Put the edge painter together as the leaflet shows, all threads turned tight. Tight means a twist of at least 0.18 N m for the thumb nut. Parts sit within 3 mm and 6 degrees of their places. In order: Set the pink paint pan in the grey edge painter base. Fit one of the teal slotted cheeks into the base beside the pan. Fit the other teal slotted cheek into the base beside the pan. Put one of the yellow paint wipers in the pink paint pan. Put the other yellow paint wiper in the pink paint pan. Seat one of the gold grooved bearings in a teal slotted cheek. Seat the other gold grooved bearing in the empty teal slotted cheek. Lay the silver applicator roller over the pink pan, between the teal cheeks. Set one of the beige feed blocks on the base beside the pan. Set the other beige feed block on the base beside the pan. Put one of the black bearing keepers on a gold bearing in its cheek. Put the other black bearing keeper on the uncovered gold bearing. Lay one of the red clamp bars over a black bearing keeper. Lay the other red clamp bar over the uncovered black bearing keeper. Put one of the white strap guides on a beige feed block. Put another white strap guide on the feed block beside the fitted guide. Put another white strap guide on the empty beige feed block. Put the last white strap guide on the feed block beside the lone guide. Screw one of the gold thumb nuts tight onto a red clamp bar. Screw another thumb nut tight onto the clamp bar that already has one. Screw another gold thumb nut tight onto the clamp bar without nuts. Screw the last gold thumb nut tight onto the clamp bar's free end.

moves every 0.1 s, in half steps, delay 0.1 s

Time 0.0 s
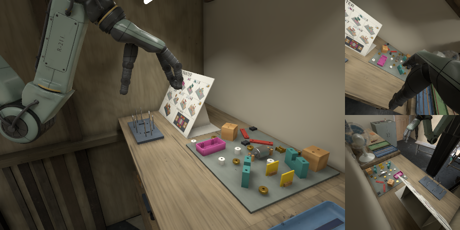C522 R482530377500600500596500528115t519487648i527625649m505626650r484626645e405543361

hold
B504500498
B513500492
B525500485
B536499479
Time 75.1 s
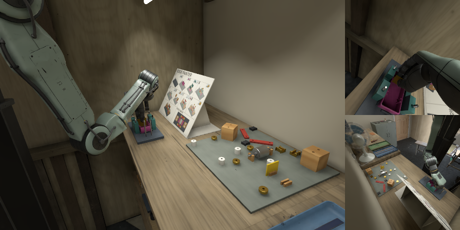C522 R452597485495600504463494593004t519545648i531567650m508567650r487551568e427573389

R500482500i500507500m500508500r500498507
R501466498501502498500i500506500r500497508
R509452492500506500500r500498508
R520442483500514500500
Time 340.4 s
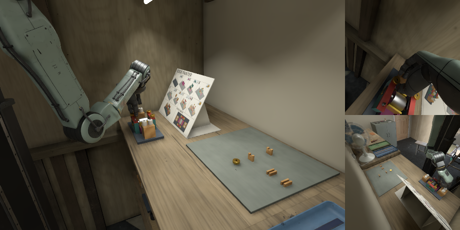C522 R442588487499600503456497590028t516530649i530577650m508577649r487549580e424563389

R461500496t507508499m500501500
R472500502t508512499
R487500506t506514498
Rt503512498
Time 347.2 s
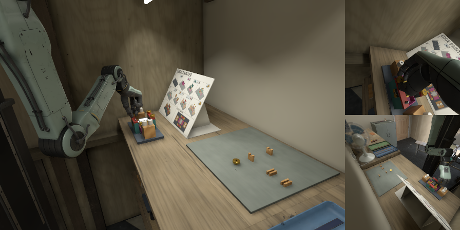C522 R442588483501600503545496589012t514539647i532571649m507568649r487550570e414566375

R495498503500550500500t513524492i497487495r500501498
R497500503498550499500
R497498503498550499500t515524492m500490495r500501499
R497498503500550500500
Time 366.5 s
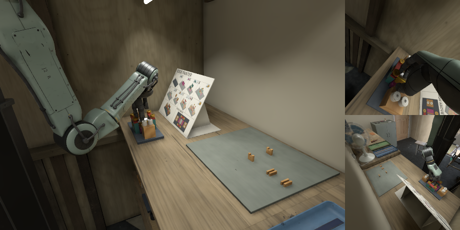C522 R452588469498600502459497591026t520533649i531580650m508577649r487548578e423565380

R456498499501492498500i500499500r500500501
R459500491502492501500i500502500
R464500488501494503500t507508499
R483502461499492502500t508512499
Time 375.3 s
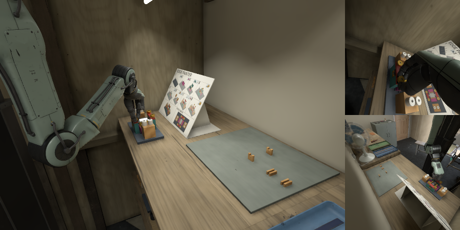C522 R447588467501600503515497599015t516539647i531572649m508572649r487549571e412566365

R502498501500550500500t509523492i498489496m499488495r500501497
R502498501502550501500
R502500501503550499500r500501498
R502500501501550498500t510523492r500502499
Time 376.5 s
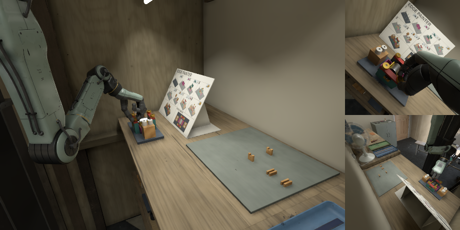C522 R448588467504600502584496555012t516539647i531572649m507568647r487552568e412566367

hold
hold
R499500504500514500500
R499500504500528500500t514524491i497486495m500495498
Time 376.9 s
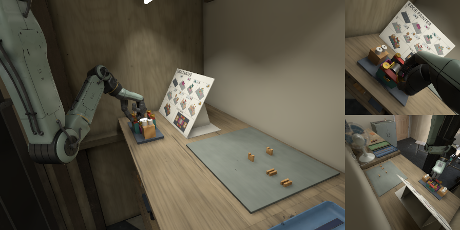C522 R448588467504600502584496553012t516539647i531573649m507568647r487552568e412566367

R499500504499534502500
R498500506501534503500
R498500506499522502500
R499500504t518524491
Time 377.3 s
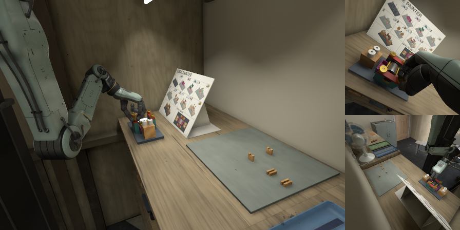C522 R448588467504600502595496532012t513539647i531573649m508568647r487552568e413566373

hold
Rt520524491m500495498
Rt513519494i497489496m500496498
Rt505506499i499496499m500499500
R499502504t500499500i500501500m500501500
hold
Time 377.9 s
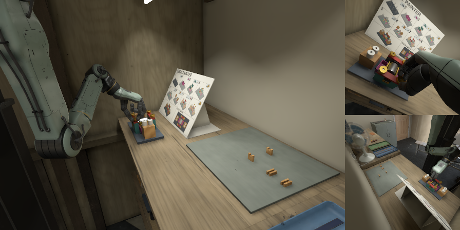C522 R448588467504600502595496532013t512539647i531573649m508569648r487552568e413566373

Rt502500500i500501500m500501500
Rt502500500i500501500m500501500
Rt502498500i500503500m500503500
Rt505493501i500508500m500510501r500498503
Rt508489501i500510500m500516501r500497507
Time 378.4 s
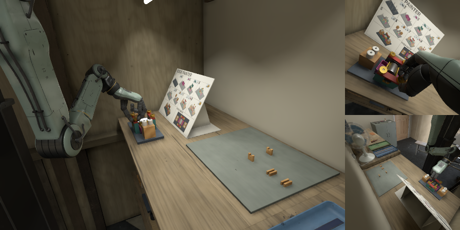C522 R448588467504600502595496531022t513534647i531577649m508573648r487552568e413566374

Rt507491501i500507500m500513501r500497508
R500498500t503497500m500506501r500499507
R500486500t501500500m500500501r500499505
R500472500
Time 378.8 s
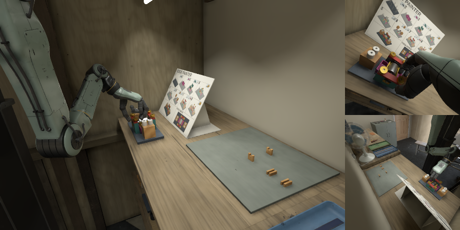C522 R448588467503600501595496531039t519527648i531584649m508586649r487549577e413566374

R500450500r500500502
R500432500
R500432500
R500442500
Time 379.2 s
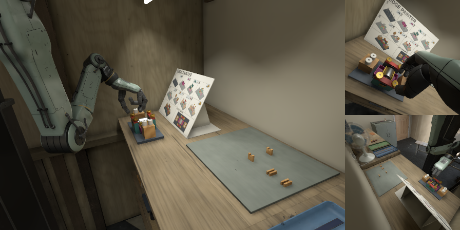C522 R448574467503600502595496531039t519527648i531584649m508585650r487549580e413565381

R500458500
R500476500
R500490500
R500496500
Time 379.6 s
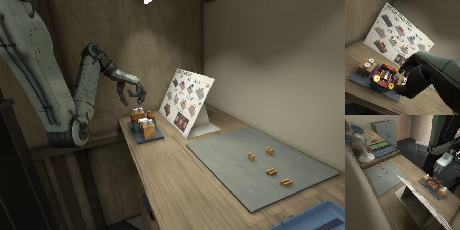C522 R447568467503600501595497531039t519527648i531584649m508585650r487549580e413564385

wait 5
R497500501
hold
hold
hold
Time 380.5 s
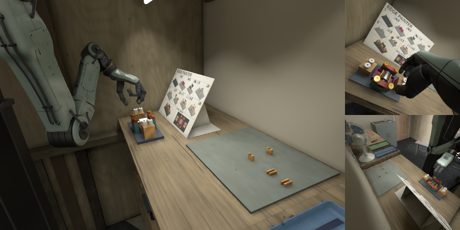C522 R447568468503600501595497531039t519527648i531584649m508585650r487549580e413564386

hold
hold
hold
hold
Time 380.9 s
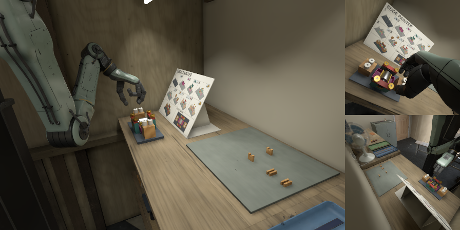C522 R447568468503600501595497531039t519527648i531584649m508585650r487549580e413564386

hold
hold
hold
hold
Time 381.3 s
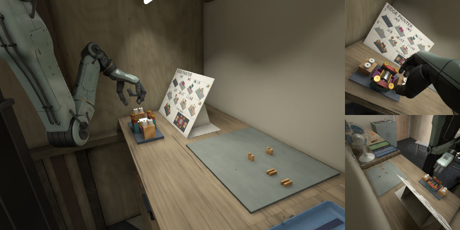C522 R447568468503600501595497531039t519527648i531584649m508585650r487549580e413564386

done
